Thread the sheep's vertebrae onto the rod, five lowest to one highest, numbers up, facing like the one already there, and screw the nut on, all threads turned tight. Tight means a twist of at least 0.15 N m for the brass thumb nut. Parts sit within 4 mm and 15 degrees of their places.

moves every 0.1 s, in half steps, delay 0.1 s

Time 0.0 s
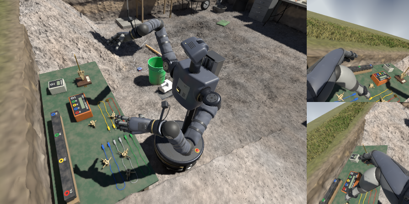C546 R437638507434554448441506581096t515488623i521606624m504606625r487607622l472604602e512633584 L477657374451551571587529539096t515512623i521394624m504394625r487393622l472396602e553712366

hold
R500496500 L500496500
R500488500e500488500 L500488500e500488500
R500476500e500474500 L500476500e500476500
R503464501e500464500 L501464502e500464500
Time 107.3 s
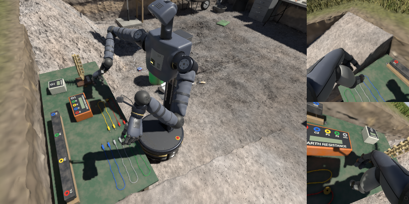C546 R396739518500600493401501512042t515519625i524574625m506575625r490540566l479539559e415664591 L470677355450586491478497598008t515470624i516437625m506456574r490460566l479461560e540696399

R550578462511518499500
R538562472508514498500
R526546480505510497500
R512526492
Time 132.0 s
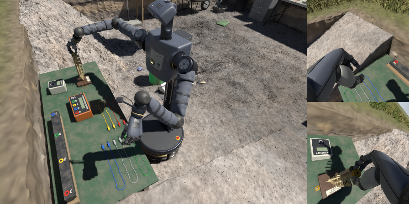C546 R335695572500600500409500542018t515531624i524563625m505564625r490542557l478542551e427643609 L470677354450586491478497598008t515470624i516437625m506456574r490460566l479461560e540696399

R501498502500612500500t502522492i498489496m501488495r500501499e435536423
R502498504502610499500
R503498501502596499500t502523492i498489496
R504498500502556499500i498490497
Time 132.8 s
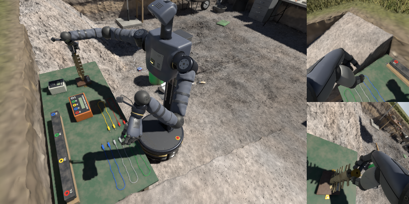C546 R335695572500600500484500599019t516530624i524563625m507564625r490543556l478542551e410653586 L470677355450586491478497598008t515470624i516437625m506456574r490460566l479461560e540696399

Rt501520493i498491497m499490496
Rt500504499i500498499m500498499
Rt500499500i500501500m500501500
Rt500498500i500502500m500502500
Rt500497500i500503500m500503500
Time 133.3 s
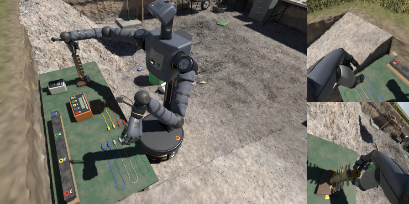C546 R335695573500600500484500599023t516528624i524565625m507565625r490543556l478542551e410653586 L470677355450586491478497598008t515470624i516437625m506456574r490460566l479461560e540696399

Rt500497500i500503500m500504500
Rm500502500
Rm500501500r500500503l500499503
R500500500499486498500t499499500r500499504
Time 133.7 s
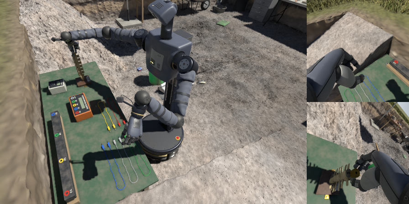C546 R336695573500600500483500599028t516525624i525568625m507568625r490543556l478542551e411653587 L470677355450586491478497598008t515470624i516437625m506456574r490460566l479461560e540696399

R498500501500446500500t499500500i499501500r500498507l501498506
R499500503500410500500
R504498503500392500500r500500503l500500503
R503498501498388501500r500500502l500500502
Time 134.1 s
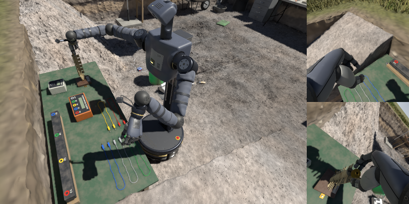C546 R335695573501600501433500574029t515525624i524569625m507568625r490541563l479539557e419648600 L470677355450586491478497598008t515470624i516437625m506456574r490460566l479461560e540696399

R501498497498388501500r500500502
R501498497498392501500
R499498498498404501500r500500501l501500501
R500500500498414501500
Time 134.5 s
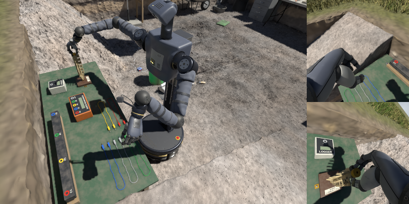C546 R336695573501600501401501514029t515525624i524569625m507568625r490541565l478539559e428642610 L470677355450586491478497598008t515470624i516437625m506456574r490460566l479461560e540696399

R498500501498418501500
R498498501498422501500
R498498501498424501500
R500500500500422500500
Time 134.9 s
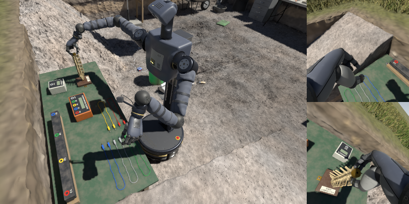C546 R336695573501600500413501450029t515525624i524569625m507569625r490541566l479539559e430640611 L470677355450586491478497598008t515470624i516437625m506456574r490460566l479461560e540696399

R499500498501418502500
R499498498499420503500
R501498497498448501500
R502500499500480500500
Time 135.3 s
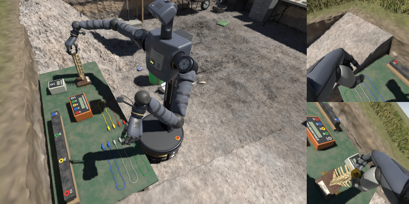C546 R335695573500600500447500415029t515525624i524569625m507569625r490541566l479539559e424645606 L470677355450586491478497598008t515470624i516437625m506456574r490460566l479461560e540696399

hold
Rt500504500i500496500m500496500
Rt500505500m500495500
Rt500505500i500495500m500495500
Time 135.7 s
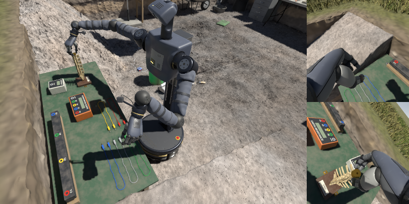C546 R336694573500600500450500413024t515528624i524566625m507566626r490541566l479539559e423646604 L470677355450586491478497598008t515470624i516437625m506456574r490460566l479461560e540696399

Rt500499500i500495500m500500499
Ri500495500
Rt500508498i500498499m500495498
Rt502520494i499493497m499489497r500500498l500500498
Rt502521494i498492497m499489497r500500497
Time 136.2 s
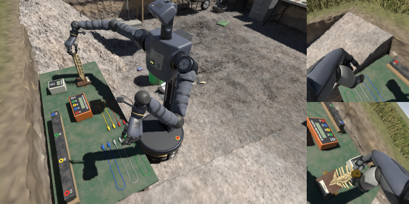C546 R336694572500600500450500413021t515528624i524563625m507565625r490541566l479539559e423646604 L470677355450586491478497598008t515470624i516437625m506456574r490460566l479461560e540696399

R500500500500506500500t502522493i498490497m499489496r500500497l501500497
R498500501500534500500t502523492i498489496m500487495r500500497
R498500501502566499500t502524492r500500497l501500498
R501500502500580500500t501526490i498488496m499487494r500500497l500500498
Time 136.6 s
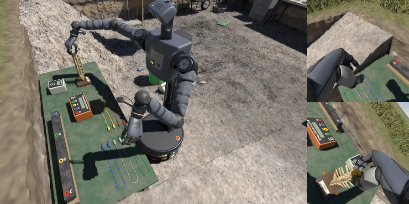C546 R335695572500600500436500423019t516530624i524562625m506564625r490541562l479539556e427643608 L470677355450586491478497598008t515470624i516437625m506456574r490460566l479461560e540696399

R501500502498580501500t502529488i498487495m499485493r500500497l500500498e529480528
R501500502500578500500t502532487i498486495m499483493l500500498
R501500502500578500500r500501497l500501498
R501502502500580500500m499482492l500501498
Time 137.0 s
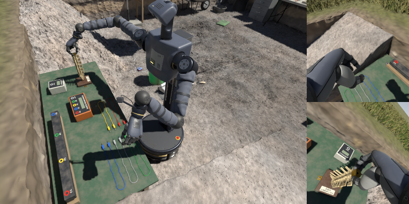C546 R336695572500600500404501471018t515531624i524562625m506565625r490540559l479539553e431640612 L470677355450586491478497598008t515470624i516437625m506456574r490460566l479461560e540696399

R501500502500584500500
R499500503500592500500
R499502503500604500500t503530487i497485494r499501499l500501499
R500500504500610500500
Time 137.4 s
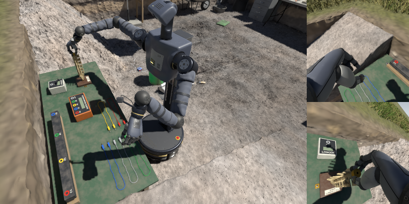C546 R335695572500600500403500525017t515531624i525562625m505564625r490541557l479540552e428642609 L470677354450586491478497598008t515470624i516437625m506456574r490460566l479461560e540696399

R502500504500612500500e436538429
R502500504501612497500
R502500504501608497500
R505500502502574499500
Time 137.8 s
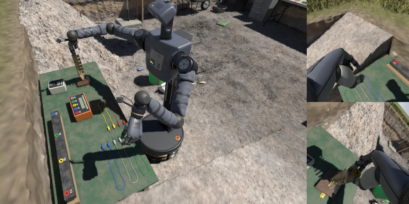C546 R335695572500600499461501592017t515531624i525562625m505564625r490542556l478541551e412652590 L470677354450586491478497598008t515470624i516437625m506456574r490460566l479461560e540696399

R505500502502530499500
hold
hold
Rt501526490i497487496m500486494r500501500
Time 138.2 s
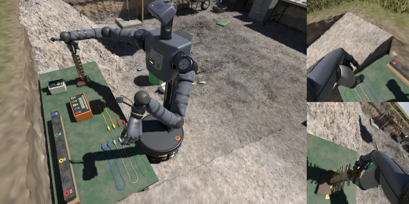C546 R335695572500600500484500599017t516531624i525562625m505564625r490542556l478541551e410653586 L470677354450586491478497598008t515470624i516437625m506456574r490460566l479461560e540696399

Rt500512497i498495499m501494498
Rt500499500i500501500m500501500r500499500
Rt500498500i500501500m500502500r500499500
Rt500498500i500502500m499503500
Rt499497500i500503500m500504500
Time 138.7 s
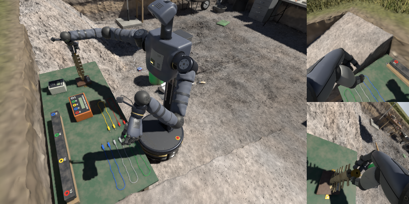C546 R335695572500600500484500599022t517528625i525565625m505565625r490542556l478541551e410653586 L470677355450586491478497598008t515470624i516437625m506456574r490460566l479461560e540696399

Rm500502500
Rt499498499i500502499
R500500500500496500500r500499502l500499501
R500500500500464500500t500499500i499501500m501500500r500499506l501497503
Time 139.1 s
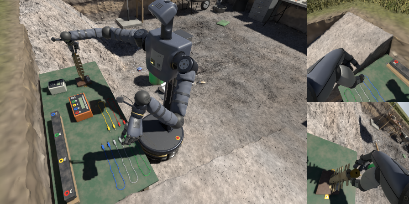C546 R336695573500600500483500599028t516525624i525567625m505568625r490542556l478541551e410653586 L470677355450586491478497598008t515470624i516437625m506456574r490460566l479461560e540696399

R500500500500420500500l501498505
R501498502498396501500m501501500
R504496503498390501500t499500500r500500502l500500502
R503498501498388501500r500500502l500500502
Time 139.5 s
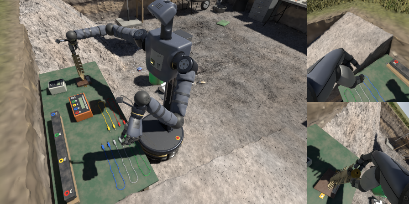C546 R335695573501600500432500573029t516524624i524568625m506569625r490541562l479539556e421647602 L470677355450586491478497598008t515470624i516437625m506456574r490460566l479461560e540696399

R501500497500388500500r500500502
R499498498500398500500r500500502l501500502
R499498498498410501500r500500502
R500498500498418501500l500500502
